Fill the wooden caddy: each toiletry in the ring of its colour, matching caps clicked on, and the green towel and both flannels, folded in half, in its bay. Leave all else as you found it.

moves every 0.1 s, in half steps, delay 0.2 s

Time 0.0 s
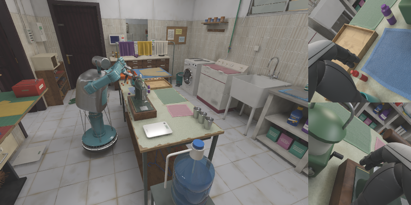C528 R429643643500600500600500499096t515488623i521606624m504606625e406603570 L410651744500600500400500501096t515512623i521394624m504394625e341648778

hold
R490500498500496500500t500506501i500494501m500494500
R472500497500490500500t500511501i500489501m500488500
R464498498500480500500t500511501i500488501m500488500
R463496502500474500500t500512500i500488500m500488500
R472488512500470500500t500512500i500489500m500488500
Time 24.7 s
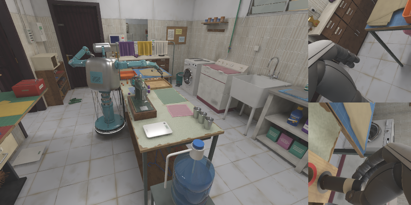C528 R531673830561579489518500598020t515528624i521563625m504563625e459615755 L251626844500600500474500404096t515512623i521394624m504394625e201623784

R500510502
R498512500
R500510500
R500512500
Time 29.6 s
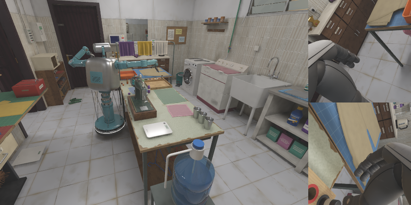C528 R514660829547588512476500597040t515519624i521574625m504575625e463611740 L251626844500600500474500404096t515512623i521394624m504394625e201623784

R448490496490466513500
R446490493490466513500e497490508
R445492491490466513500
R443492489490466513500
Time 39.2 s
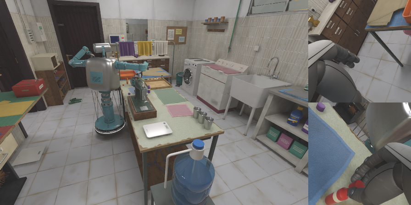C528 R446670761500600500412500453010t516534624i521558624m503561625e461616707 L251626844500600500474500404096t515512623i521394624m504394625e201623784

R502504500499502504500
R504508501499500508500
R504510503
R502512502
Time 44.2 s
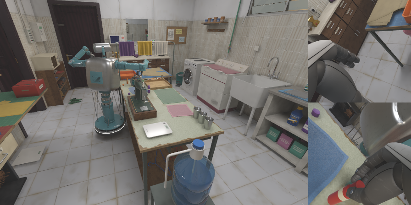C528 R446662762497600500412497453010t516534624i521557625m503561625e462615708 L251626844500600500474500404096t515512623i521394624m504394625e201623784

R502500502500502500500
R504498513500508502500
R508496526501516504500
R516494539501524506500
R523492548501532506500
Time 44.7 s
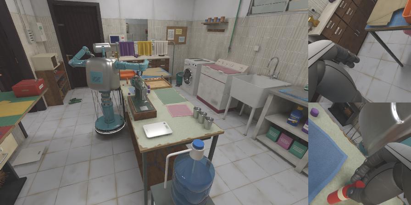C528 R447661763496600500411496455010t517534624i521557625m504561625e462615709 L251626844500600500474500404096t515512623i521394624m504394625e201623784

R526492555501536504500
R526494555502536502500
R528494553502536502500
R530494553500538500500
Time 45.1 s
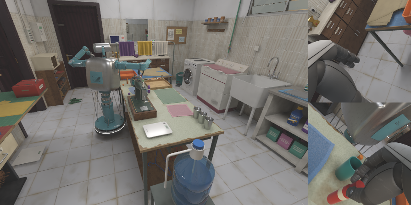C528 R451660773492600502403493476010t517534624i521557625m504561625e463615714 L251626844500600500474500404096t515512623i521394624m504394625e201623784

R530496553500538500500
R530496553500536500500t500512496i499494498m501494497
R530496552500536500500t500514495i499493497m501493497
R532498550500536498500t500512496i499494498m501494497
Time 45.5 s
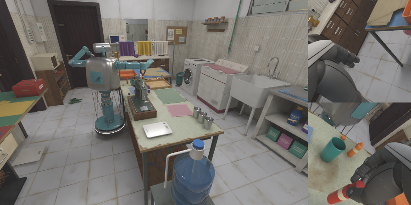C528 R457659784492600504400491503010t517534624i521557625m504561625e464614720 L251626844500600500474500404096t515512623i521394624m504394625e201623784

R533498548502538498500t500514495i500493497m501493497
R535498548502538498500t501516495i500492497
R535498546500536498500e501490518
R535498544500536498500
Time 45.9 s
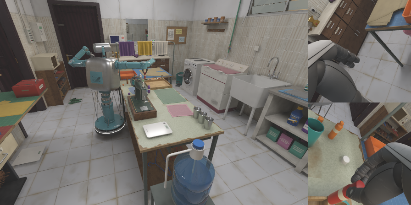C528 R464658795493600506405491530010t517534624i521557624m504561625e464614725 L251626844500600500474500404096t515512623i521394624m504394625e201623784

R538496543502536498500
R538498539502536500500
R539500535502538500500t500513496i499494498
R538500528500538498500t500511496i499495498m500494497
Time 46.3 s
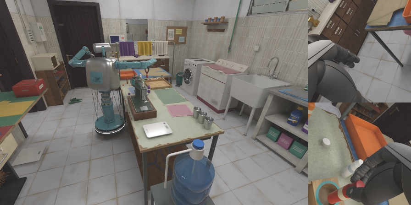C528 R473658806496600508418492557010t517534624i522557624m504561625e464612730 L251626844500600500474500404096t515512623i521394624m504394625e201623784

R537500524500536498500t500513496i499494498m500493497
R537500522502536498500t500515495i499493498
R537500520500536500500
R536500518500538500500i499492497m501492497
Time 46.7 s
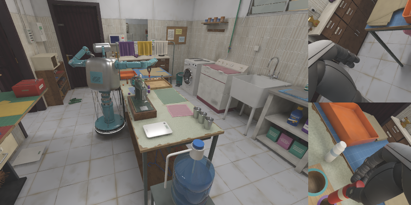C528 R481658812498600509435492575010t517534624i521557624m504561625e464612731 L251626844500600500474500404096t515512623i521394624m504394625e201623784

R534500518500538498500
R534500516500536498500
R534500516502536500500
R534500516502536500500t500510496i500496498m500494497
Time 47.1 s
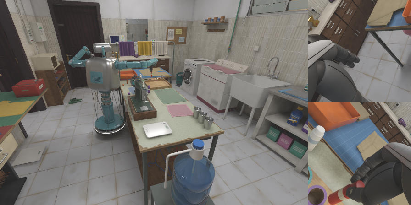C528 R488658816501600509458492590010t517534624i521557625m504561625e464612731 L251626844500600500474500404096t515512623i521394624m504394625e201623784

R536500514500536500500t500511496
R536500514500536498500
R536502514500538498500t500510497
R537502512500538500500t500512496i499495498e499490506
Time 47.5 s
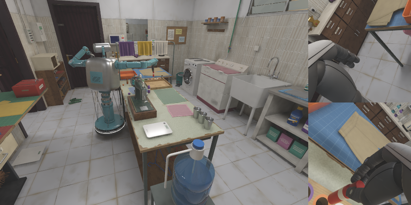C528 R497658819503600509487492599010t517534624i521557624m504561625e464612732 L251626844500600500474500404096t515512623i521394624m504394625e201623784

R538500514500536500500
R540500515500536498500t500513496i499494498m501493497
R542506515500536498500t500515495i499493498
R544508515500538500500t500516495m501492497
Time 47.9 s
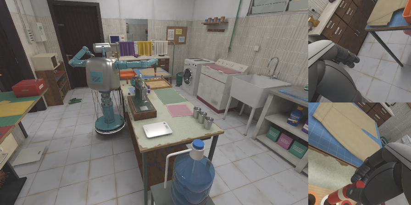C528 R505658822505600507514492599010t517534624i521557624m504561625e464611735 L251626844500600500474500404096t515512623i521394624m504394625e201623784

R544516515500538500500
R544522515500534498500i500492497
R535520512500526498500
R521512507500518498500
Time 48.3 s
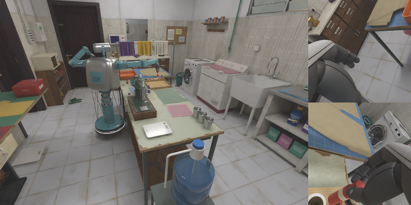C528 R514660825507600506538492592010t517534624i520557625m504561625e463611740 L251626844500600500474500404096t515512623i521394624m504394625e201623784

R510504502
R504500501
hold
Rt500512496i499494498m500492496
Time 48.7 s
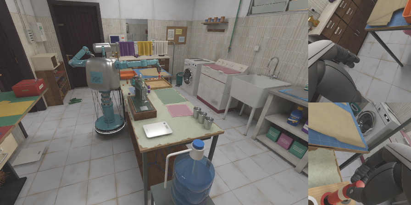C528 R519663826508600505551492586010t517534624i521557624m504561625e462611745 L251626844500600500474500404096t515512623i521394624m504394625e201623784

Rt500509497i499496499m500493497
R500502500
R502506500497500504500
R502510500495500505500
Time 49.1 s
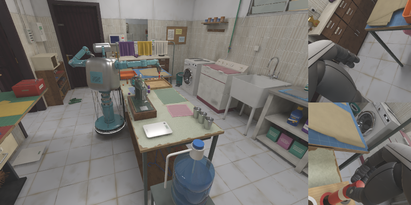C528 R519663827508600505550491586010t517534624i521557625m504561625e462611745 L251626844500600500474500404096t515512623i521394624m504394625e201623784

R500510500495500503500
R500512500
R500512500
R500512500
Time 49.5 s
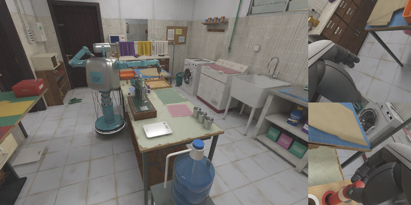C528 R519665826506600502551495586010t517534624i520557625m504561625e461612748 L251626844500600500474500404096t515512623i521394624m504394625e201623784

R500510500
R500510500
R500512500
R500512500
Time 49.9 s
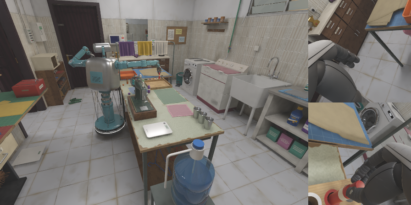C528 R519668826506600502551495586010t517534624i520557625m504561625e461613748 L251626844500600500474500404096t515512623i521394624m504394625e201623784

R500512500
R500510500
R500510500
R500510500
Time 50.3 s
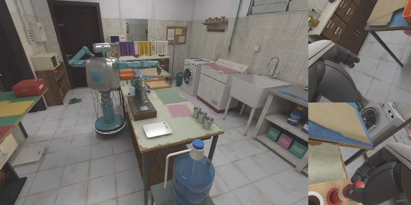C528 R519670826506600502551495586010t517534624i520557625m504561625e461614748 L251626844500600500474500404096t515512623i521394624m504394625e201623784

R500512500
R500512500
R500512500
R500510500t499510497
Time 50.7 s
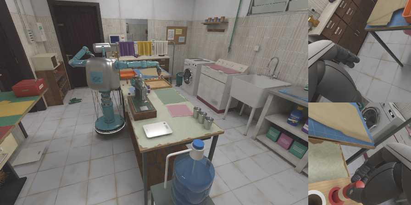C528 R519672827506600502551495586010t517534624i520557625m504561625e461615748 L251626844500600500474500404096t515512623i521394624m504394625e201623784

R500510500
R500510500
R500510498t499511497i500495498
R500500500t499514495i500493497m501493496
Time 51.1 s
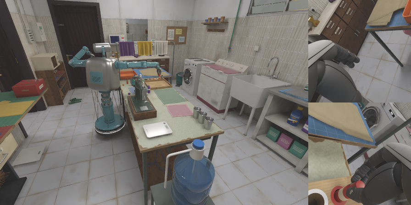C528 R519674827506600503551495586010t517534624i520557625m504561625e461616749 L251626844500600500474500404096t515512623i521394624m504394625e201623784

hold
Rm501493497
hold
hold
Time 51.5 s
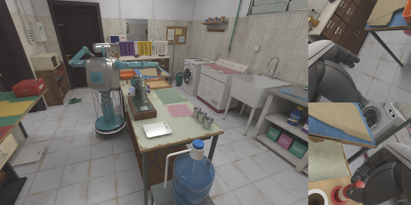C528 R519674827506600502551495586010t517534624i521556624m504561624e461616749 L251626844500600500474500404096t515512623i521394624m504394625e201623784

hold
Rt500507498i500497499m500495498
R500500498t500501500i500499500m500499500
Rt500499500i500501500m500501500
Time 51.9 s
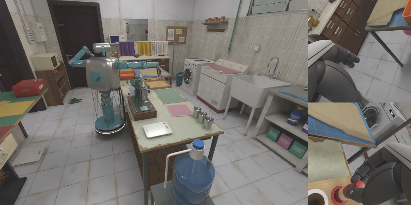C528 R519674827506600502551495586010t517534624i521557624m504561624e461616749 L251626844500600500474500404096t515512623i521394624m504394625e201623784

Rt500499500i500502500m500502500
Rt500498500i500502500m500502500
Rt500498500i500503500m500503500
Rt500492500i500511500m500509500
Rt499487500i500516501m500514500
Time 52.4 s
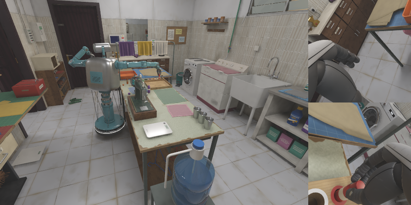C528 R519674826506600502551495586015t517531624i521559624m504563625e461616749 L251626844500600500474500404096t515512623i521394624m504394625e201623784

Rt499486500i500517501m500513501
Rt499490500
hold
Rm500501500
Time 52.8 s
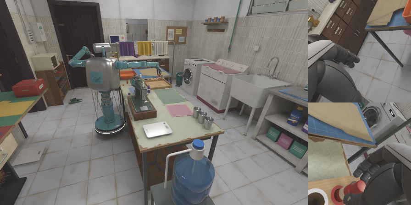C528 R519674826506600502551495586040t516520624i521574625m504576625e461616749 L251626844500600500474500404096t515512623i521394624m504394625e201623784

hold
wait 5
R500492500
R500472500
R492450499500496502500
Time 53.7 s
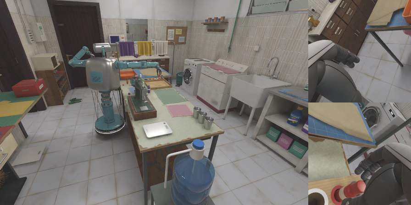C528 R519674826506600502551495586049t515515624i521579625m504579625e461616749 L251626844500600500474500404096t515512623i521394624m504394625e201623784

R479436494500490502500
R465440490498482502500
R458460487497472504500
R454478486497466506500
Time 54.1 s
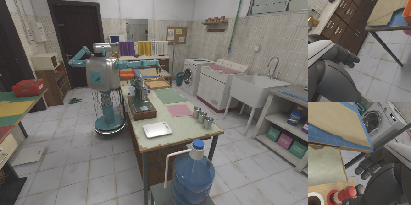C528 R516663826505600502546495589049t515515624i521579625m504579625e462612746 L251626844500600500474500404096t515512623i521394624m504394625e201623784

R451488488497464506500
R447492487497464506500
R443494487497466506500
R439498486497466504500
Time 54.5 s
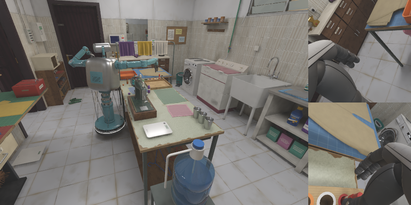C528 R506659823502600501523498597049t515515624i521579625m504579625e463611739 L251626844500600500474500404096t515512623i521394624m504394625e201623784

R434500485500464502500
R426502484500464502500
R421504485500464500500
R417506485500464500500
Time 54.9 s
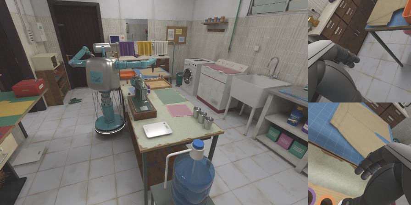C528 R490658820500600500494500600049t515515624i521579625m504579625e464612731 L251626844500600500474500404096t515512623i521394624m504394625e201623784

R413506484500464502500
R410506483500466502500
R408508483500466502500
R406510483500464502500
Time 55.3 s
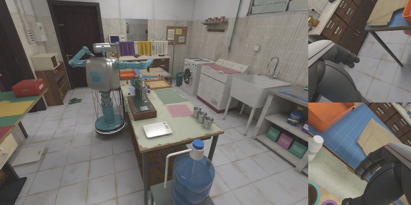C528 R474659817501600500471500596049t515515624i521579625m504579625e464613726 L251626844500600500474500404096t515512623i521394624m504394625e201623784

R404510482500464502500e501498494
R402512482498466502500e502494498
R402514482500468502500
R404520482500470500500
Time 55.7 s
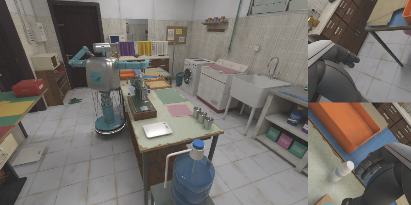C528 R453661813500600500447500585049t515515624i521579625m504579625e464613723 L251626844500600500474500404096t515512623i521394624m504394625e201623784

R406526481500470500500
R408536481500472502500
R412546480500474502500
R424558482500480502500
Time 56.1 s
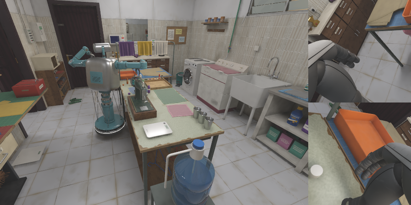C528 R430667809500600500428500569049t515515624i521579625m504579625e464614725 L251626844500600500474500404096t515512623i521394624m504394625e201623784

R442574484500488502500
R463576490500494500500
R483558495
R494534499
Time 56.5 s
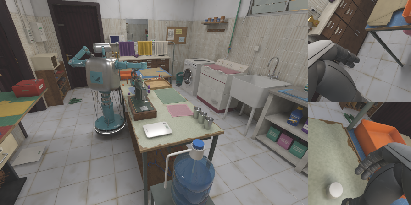C528 R417680806500600500421500561049t515515624i521579625m504579625e464616728 L251626844500600500474500404096t515512623i521394624m504394625e201623784

R498514500
hold
hold
hold
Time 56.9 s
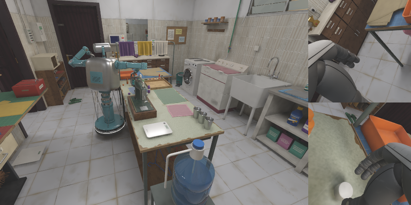C528 R416686805500600500421500561049t515515624i521579625m504579625e464618730 L251626844500600500474500404096t515512623i521394624m504394625e201623784

R500510498
R498520498
R498534498e498504512
R498540498e500500512
R500532500e498506512
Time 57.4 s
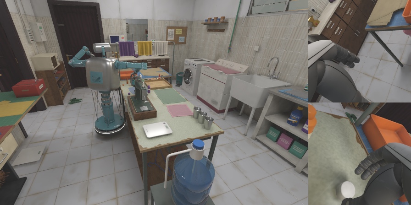C528 R416688805500600500421500561049t515515624i521579625m504579625e464618730 L251626844500600500474500404096t515512623i521394624m504394625e201623784

R500522502e499508508
hold
R500502500
hold
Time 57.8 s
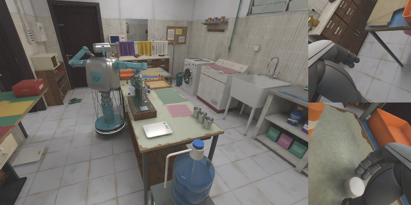C528 R416695805500600500421500561049t515515624i521579625m504579625e464619733 L251626844500600500474500404096t515512623i521394624m504394625e201622784

hold
Rt500503500i500497500m500497500
Rt500506500i500495500m500495500
Ri500495500m500495500
Rt500504500i500495500m500495500
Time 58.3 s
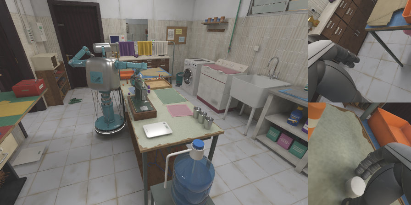C528 R416696805500600500421500561048t515515624i521578625m504579625e464619733 L251626844500600500474500404096t515512623i521394624m504394625e201623784

Rt500504500i500495500m500495500
Ri500495500m500495500
Rt500504500i500495500m500495500
Rt500504500i500495500m500495500
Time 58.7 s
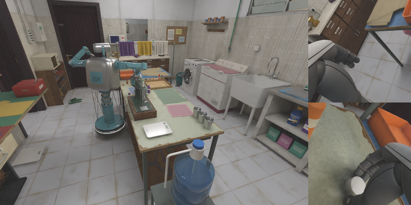C528 R416696805500600500421500561035t515521624i521571625m504571625e464619733 L251626844500600500474500404096t515512623i521394624m504394625e201623784

Rt500504500i500495500m500495500
Rt500499500i500495500m500494500
Rt500504499i500498499m500499499
Rt500512497i499495498m500498498
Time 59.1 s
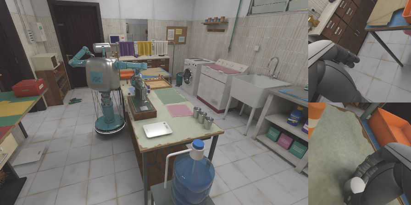C528 R416696805500600500421500561027t516524625i521566626m504566626e464619733 L251626844500600500474500404096t515512623i521394624m504394625e201623784

Rt501520495i499492497m500497498
Rt501519495i499490497m500494498
Ri500489497
Ri500488497m501493498
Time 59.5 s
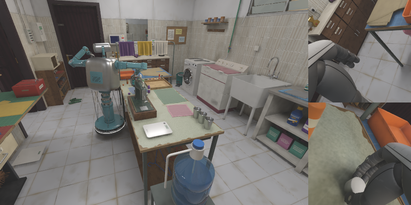C528 R416696805500600500421500561025t515526624i521565625m504566625e464619733 L251626844500600500474500404096t515512623i521394624m504394625e201623784

hold
hold
hold
R500482500
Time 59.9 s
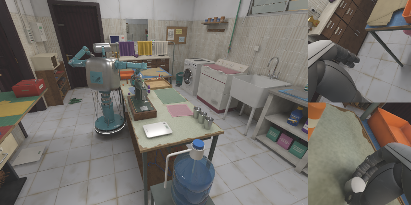C528 R416696805500600500421500561024t515526624i522565625m504566625e464619733 L251626844500600500474500404096t515512623i521394624m504394625e201623784

R500462500
R502440500
R505424505500504502500
R513420510500512502500
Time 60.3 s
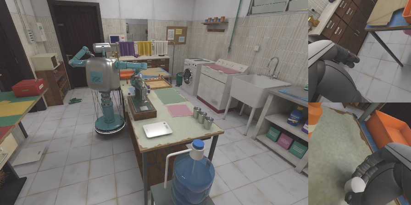C528 R416692805500600500421500561024t515526624i522564625m504566625e464618731 L251626844500600500474500404096t515512623i521394624m504394625e201623784

R523424518498522500500
R529434523498526500500
R534446526500530500500
R536460528500530500500
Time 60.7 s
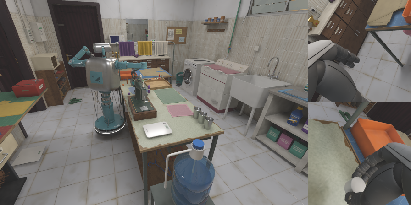C528 R418675807500600500426500567024t515526624i522564625m504566625e464615727 L251626844500600500474500404096t515512623i521394624m504394625e201623784

R536472530500530500500
R533480532500530500500
R533484532500530500500
R535488534500530500500
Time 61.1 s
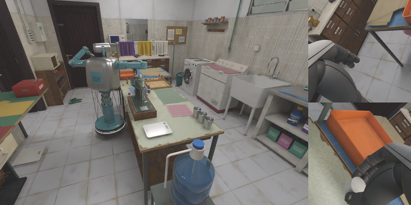C528 R426666813499600500443500582024t515526624i522564625m504566625e464614727 L251626844500600500474500404096t515512623i521394624m504394625e201623784

R539490537500532498500t502517495e499490518
R546496542500530498500e498490522
R549502545502528500500e498492524
R539510535502520500500
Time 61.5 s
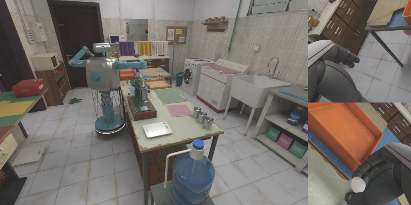C528 R434663820499600499463500593024t515526624i522564625m504566625e464612730 L251626844500600500474500404096t515512623i521394624m504394625e201623784

R527512523500510498500
R513510508
R504504503
R500500500502500500500
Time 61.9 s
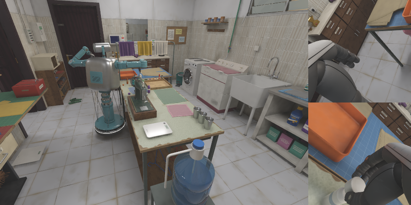C528 R442665827499600500477500597024t516526624i522565625m504566625e464611734 L251626844500600500474500404096t515512623i521394624m504394625e201622784

hold
hold
hold
R502504500
